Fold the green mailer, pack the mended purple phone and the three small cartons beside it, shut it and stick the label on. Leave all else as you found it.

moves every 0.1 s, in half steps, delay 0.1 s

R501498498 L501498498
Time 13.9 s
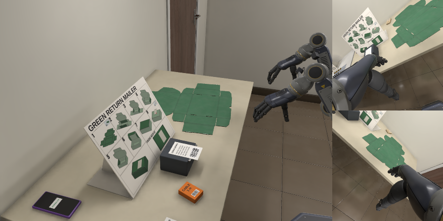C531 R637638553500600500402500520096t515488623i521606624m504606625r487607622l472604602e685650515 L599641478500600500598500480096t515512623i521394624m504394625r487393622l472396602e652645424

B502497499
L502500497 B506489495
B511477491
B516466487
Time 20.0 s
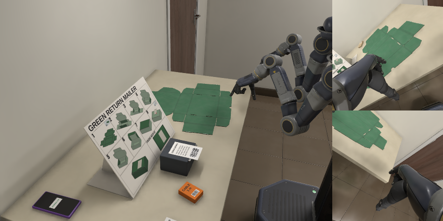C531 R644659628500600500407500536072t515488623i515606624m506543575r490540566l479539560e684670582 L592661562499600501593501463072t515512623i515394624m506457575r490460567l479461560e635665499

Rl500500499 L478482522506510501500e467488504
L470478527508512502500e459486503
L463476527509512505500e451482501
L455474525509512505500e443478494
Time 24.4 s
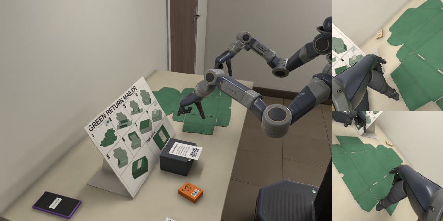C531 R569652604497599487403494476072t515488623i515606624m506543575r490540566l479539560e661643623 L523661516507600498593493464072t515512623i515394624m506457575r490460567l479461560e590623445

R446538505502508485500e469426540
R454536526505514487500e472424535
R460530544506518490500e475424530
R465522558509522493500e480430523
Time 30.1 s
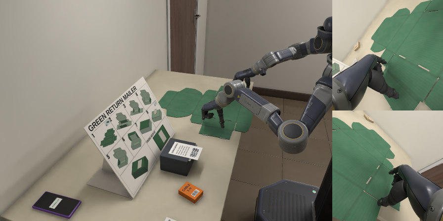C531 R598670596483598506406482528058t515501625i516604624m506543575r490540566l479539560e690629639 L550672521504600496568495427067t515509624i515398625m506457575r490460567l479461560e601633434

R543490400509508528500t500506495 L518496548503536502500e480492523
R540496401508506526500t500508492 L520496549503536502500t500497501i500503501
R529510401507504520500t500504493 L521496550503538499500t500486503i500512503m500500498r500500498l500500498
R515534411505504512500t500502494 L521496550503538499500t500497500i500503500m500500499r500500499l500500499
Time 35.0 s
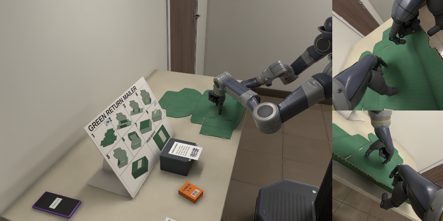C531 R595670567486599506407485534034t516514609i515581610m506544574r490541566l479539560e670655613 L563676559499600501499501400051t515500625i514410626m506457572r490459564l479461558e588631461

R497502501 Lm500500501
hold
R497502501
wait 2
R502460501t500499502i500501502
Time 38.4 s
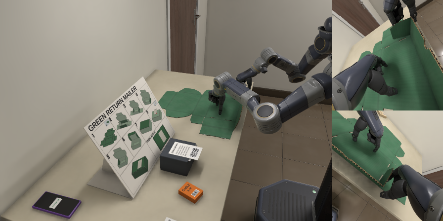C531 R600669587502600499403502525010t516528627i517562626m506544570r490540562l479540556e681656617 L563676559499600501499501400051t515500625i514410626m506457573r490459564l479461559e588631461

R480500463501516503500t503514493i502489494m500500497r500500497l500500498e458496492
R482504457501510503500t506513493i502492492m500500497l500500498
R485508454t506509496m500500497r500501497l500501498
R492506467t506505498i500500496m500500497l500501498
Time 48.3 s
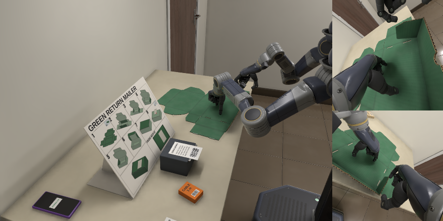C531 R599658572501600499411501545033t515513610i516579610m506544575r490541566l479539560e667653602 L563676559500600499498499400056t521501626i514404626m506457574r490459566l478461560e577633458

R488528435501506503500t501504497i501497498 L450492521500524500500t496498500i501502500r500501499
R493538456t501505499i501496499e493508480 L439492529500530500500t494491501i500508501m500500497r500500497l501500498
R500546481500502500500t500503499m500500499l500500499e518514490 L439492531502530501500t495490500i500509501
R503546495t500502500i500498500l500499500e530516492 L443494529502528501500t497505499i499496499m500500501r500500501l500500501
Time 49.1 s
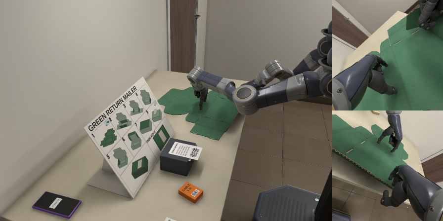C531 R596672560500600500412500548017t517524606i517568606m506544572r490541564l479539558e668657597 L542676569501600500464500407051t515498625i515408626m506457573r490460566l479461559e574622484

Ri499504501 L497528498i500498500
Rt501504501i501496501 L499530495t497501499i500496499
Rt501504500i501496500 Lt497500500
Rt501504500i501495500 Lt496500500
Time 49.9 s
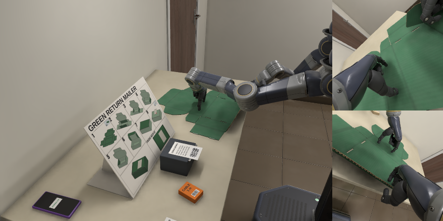C531 R597672560500600500412500548012t517527607i518564608m506544574r490541566l479539560e668657597 L542677570500600501463501407053t517501624i515409625m506457574r490460566l479461559e575622486

Ri501495500 Li499493499
Rt500504500i500495500 Lt494498501
Rt501504500i501495500 Li500498500
Ri501495500 Lt493498500i500499500
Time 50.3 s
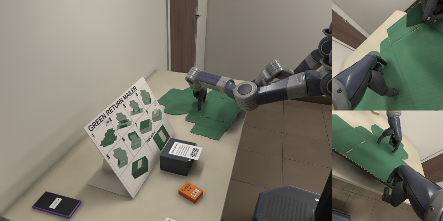C531 R597672560500600500412500548005t517531607i518558608m506543574r490541566l479539560e668657597 L542677570500600500463500407057t517502624i515403625m506457574r490460566l479461559e575622487

Rt500504500i501495500 Lt493497500i500499501
Rt500504500i501495500 Lt496496500i500506501
Lt498490501i501513501m500500497r500500497l500500498
Rt500501498i500498498 Lt499483501i501520501
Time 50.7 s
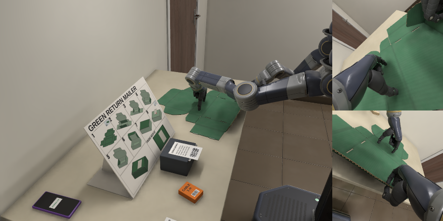C531 R597672560500600500412500548000t518535607i519553609m506544574r490541566l479539560e668657597 L542677570500600500463500407057t517502624i515404625m506457574r490460566l479461559e575622487

Rt501505496i501494496m500500498r500500498l500501498 Lt499479501i501523501m500500497r500500497l501500497
Rt501510494i501490493m500500497r500500497l501500497 Lt498481501i501520501m500500497r500500497
Rt501510494m500500497l501500497 Lt498484501i501514501m500500497l501499498
R495482501t501511494i501489493m500500497r500500497l501500497 Lt498489501i501508501m500500497r500500497l500500498
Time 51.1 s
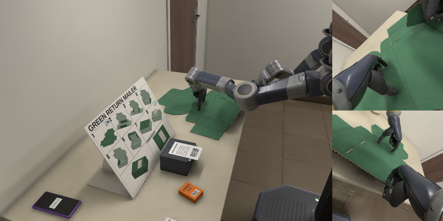C531 R597672560500600500413500549000t518535606i522553608m506544572r490540564l479539557e668657597 L542676570500600501463501407052t518501625i514410626m506456570r490460562l479460556e575622486

R485448505m500500497r500500497 Lt498492501i501505501m500500497r500500497l500500498
R475424511m500500497l500500498 Lt498494500i501502500m500500497l500500498
R466420517i502490494m500500497r500500497l500500498e433450518 Lt497496500i500501500m500499498r499499499
R459424522e438446519 Lt497495500i500502500l500499500
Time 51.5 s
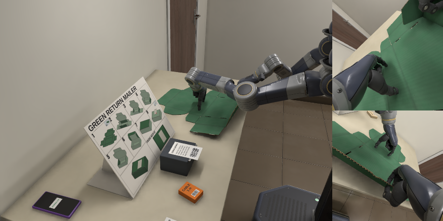C531 R593660562500600500412500548000t518536606i519551607m506544569r490540561l479539555e657650600 L541676570500600501463501407052t518500625i515410626m506456566r491460559l479460553e575622486

R452428525m500500497r500501497l500501498e444448516 Lt497496500i500501500m500500501
R446434528m500500497l500501498 Li501500500m500500502r500499501l500500501
R438438533i501494496m500500497r500501498 Lt498497500i501499500m500501503r500500502l500501502
R449456528m500500497r500501498l500501499 Lt498498500i501499500m500500503r500500503l501501502
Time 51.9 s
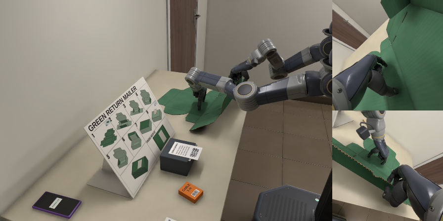C531 R584646567501600500412501548000t518534606i520548606m506546569r490541558l479540552e648641602 L542676570500600501463501407053t517500624i514409625m506456566r490459559l478459554e575622486

R473482514m500500497 Li501499500m500500503l501501502
R504512498m500500497r500501499l500501499 Li501498500m500500503r500500502l501500502
R535540481t502512494r500502499 Lt498499501r500500502
R551558472 Lm500500502
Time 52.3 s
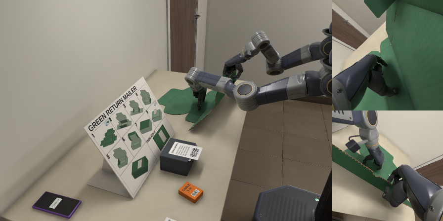C531 R579641570501600499412501548000t518534606i520548607m506548568r490542556l478541551e644637602 L541677570500600501463501407053t517500624i514409625m506456570r490459562l479461556e575622486

R552566471e549550492 Ll500500501
R549570473t502513493e553548492
R545574475e558550488 Lr500500501
R534558483t501506497i501496498e547538488
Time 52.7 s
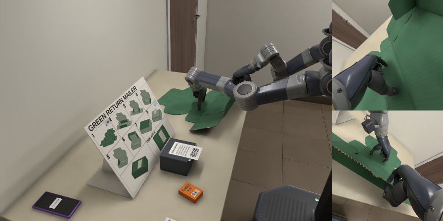C531 R590654564500600500412500548000t518535606i520550607m506547566r490543555l478542551e654648600 L541676570500600501463501407053t518500625i515409625m506456572r490459564l479460558e575622487

R517528491t500499500i500499500m500500501 Lm500500501
Rt500498499i499500500
Rt500497500i500501500
Rt500497499i500503500 Ll500500501
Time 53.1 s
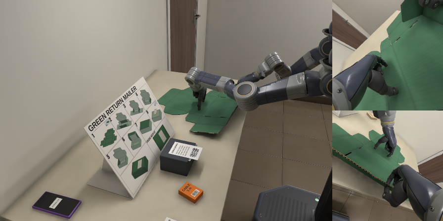C531 R594662561500600500412500548001t518533607i519551607m506547567r490543555l478542551e661653598 L541676570500600501463501407053t518500625i515409625m506456573r490459564l479460558e575622486

Rt500493499i499512500m500500501r500499502l500499501
Rt499487500i497519500m500500502r500496504l501498505
Rt498483505i497522500m500498504r500499505l500499504
Rt498489502m500499503r500499503l501498504
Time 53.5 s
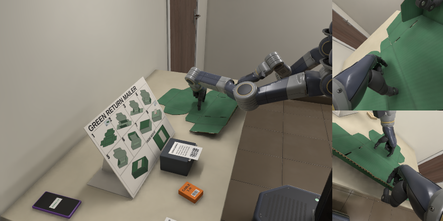C531 R594662561500600500412500548014t517525606i518562607m506547568r490542557l478540552e661653599 L542676570500600501463501407053t518500625i515409625m506456573r490459565l478460559e575622486

Rt499497499m500498504r499501504l501499504
Rm500498504l501500504
Rr500501503
R501480505499498502500r500500502
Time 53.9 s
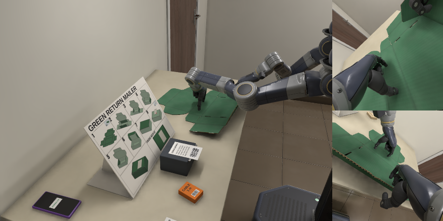C531 R594662561500600500412500548029t516516607i516577607m506544573r490541563l479539558e661653598 L542676570500600501463501407053t518500625i515409625m506456573r490459565l478460559e575622486

R505444515500492504500l500500501
R511438528500484507500t500499500i500501500r500499501
R521468543502474513500r500499501
R528494554502470515500e603526526
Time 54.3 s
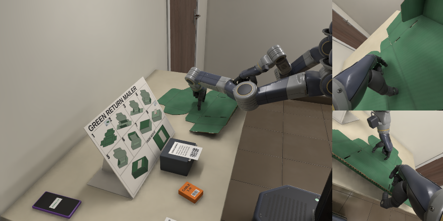C531 R596653564497600500410497542029t516516607i516577607m506544574r490541565l479539559e660650601 L541676570500600501463501407053t518500625i515409625m506456573r490459565l478460559e575622487

R530504555502468515500r500499501e622530510
R527506556501466514500t500499501i500501501e625532489
R526508555500466516500e621530469
R527508556501468517500i499501501e610526461
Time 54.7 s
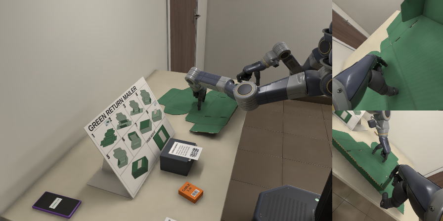C531 R602653576485599499403486519030t516516607i516578608m506544574r490540566l479539560e685657603 L542676570500600501463501407053t518500625i515409625m506456573r490459565l478460559e575622486

R527506556501468517500e593516460
R527508556502468515500t499499501i499501501
R526510558502468515500
R526522555502468515500i500501501
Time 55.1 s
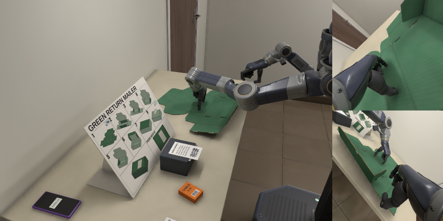C531 R608654588473596495404473495032t516515608i515580609m506544574r490540566l479539560e706660595 L542676570500600501463501407053t517501625i515409625m506456573r490459565l478460559e575622487

R523544551501472514500t500499501i500500501
R512566538501480510500
R501580517501490505500
R495578504
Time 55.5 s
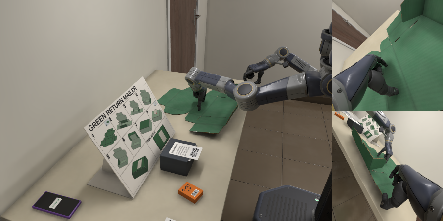C531 R612665599464593490411462475033t515513609i515580610m506544574r490540566l479539560e714664582 L542676570500600501463501407053t517501625i515409625m506456573r490459565l478460559e575622486

R496566500e500510465
R497546501e503504483
R497520501e500502493
R498504499e498500499
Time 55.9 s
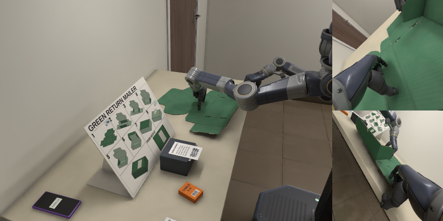C531 R612677600463592490411462475033t515513610i515580610m506544574r490540566l479539560e713665576 L542676570500600501463501407053t517501625i515409625m506456573r490459565l478460559e575622487

Re499498502
hold
R493502503
R480502509
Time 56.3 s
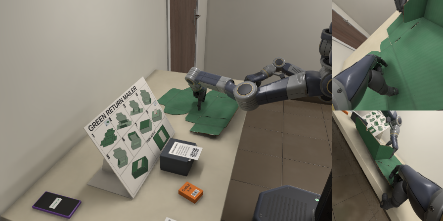C531 R611678600463593490411462474033t515513610i515580610m506544574r490540566l479539560e713665577 L542676570500600501463501407053t517501625i515409625m506456573r490459565l478460559e575622487

R472502516
R469500517
R474500512 L498512492t498500500i501497500
R485502505500500500500 L498478492t498501500i501495500r500501501
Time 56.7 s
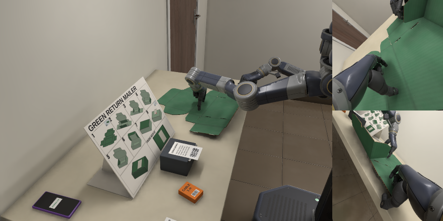C531 R605678603464593490411463474033t515513609i515580610m506544574r490540566l479539560e710664584 L541676570500600500463500407052t517500625i515408625m506456573r490459565l478460559e575622486

R497500501 L514462485500496500500t498503500m500500501l501501501e489494461
L542472469500488500500e489514424
Rt499499500 L562496455500482500500t499500500i499500500r500500501e500534407
L566504451500478500500t500496501i500505501r500499500e510538408
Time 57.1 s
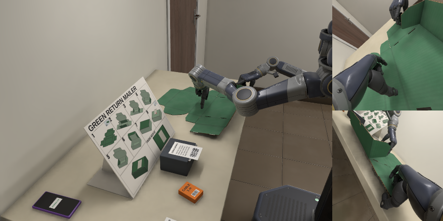C531 R605678603464593490411463474033t515514609i515580610m506544574r490540566l479539560e710664585 L548672564500600500471500404057t515502625i515404625m506456574r490460566l479461560e573625472

L568506452500476500500t500500499i500501500e515532416
L556514464501482498500t500496501i500505501
L538524476501490498500t500487501i500514501m500500497r500500498l500500498
L519534488500496500500t500501500i500498500m500500501r500501500l500499500
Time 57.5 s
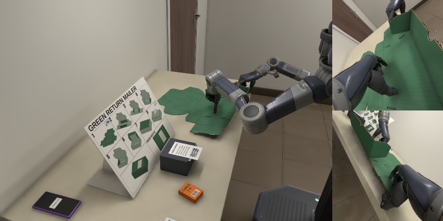C531 R605678603464593490411463474034t515513609i515580610m506544574r490540566l479539560e710664585 L560675556500600500484500401048t515497626i515412627m506456573r490459565l479461559e576631458

R501498498 L507536497500498500500t500504499i500494499m500500501
R497472493 L502532497t500507498i500489498r500500501l500500501
R492438486500502500500t501500500 L501532494t501506499i500496499
R485422475500506500500 Lt502506499
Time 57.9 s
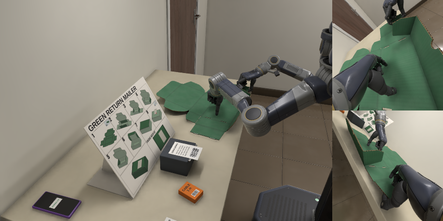C531 R604671602464593490411462475034t515513609i515580610m506544574r490540566l479539560e710662588 L561676557499600500485500401051t513498624i515407625m506456574r490460566l479461560e577632458

R478422466500510500500t501501500 Lt503506499
R473428456500510500500 L499530490
R468436448500510500500 Lt503507500
R466448440500510500500 Lt504507500i500498500
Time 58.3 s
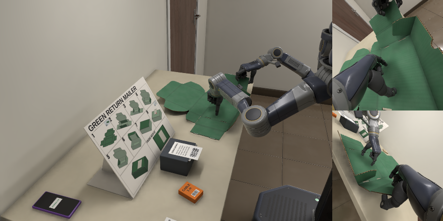C531 R599655593463593493409463481034t516513610i515580610m506544574r490540566l479539560e704660597 L561677557499600501485501401052t513498624i515407625m506456574r490460566l479461560e577632458

R461458433500510500500 Lt504508500i500497500
R460470427500510500500e443490525
R459482424500508500500t500501499e441494516 Lt504509499
R471490448499506502500e459498506 Li500496499
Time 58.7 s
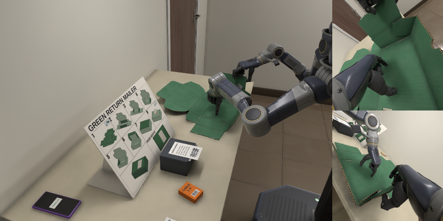C531 R592649580464593495408463487035t513512610i515580610m506544575r490540566l479539560e695658601 L561676557499600501485501401051t514498624i515407626m506456574r490460566l479461560e577632458

Rt504503498 Lt505510499
R513506524498498499500
R534512560500494500500t503502499 Lt505510499
R544516575500492500500t501500500 Li499498500
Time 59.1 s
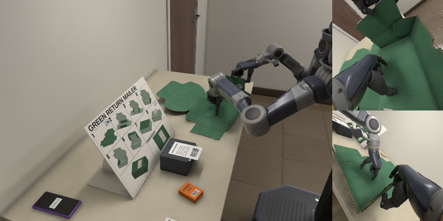C531 R591649580463593495408463487033t516514609i515580610m506544574r490540566l479539560e692658602 L561677557499600500485500401054t515499624i515405625m506456574r490460566l479461560e577632458

R544520575500490500500t499499501 Li499499500
R539496572500492500500
R535466567 Lt503505500
R522466541501498498500 Lt500494501i500506501m500500499l500500499
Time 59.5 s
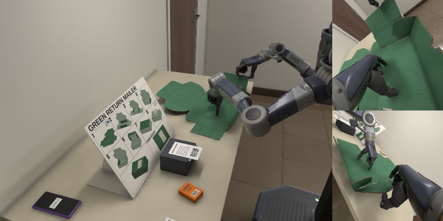C531 R602648599462592493409462482033t516513609i515580610m506544574r490540566l479539560e705656602 L561677557500600500485500401058t515503624i515404625m506456574r490460566l479461560e577632458

R508484514 Lt500487501i501512501m500500497r500500497l501500497
Lt500479500i501519501
R498500496 Lt501473500i502526501m500500497r500500497l501500497
Lt501476500i502523501m500500497r500500497l501500497
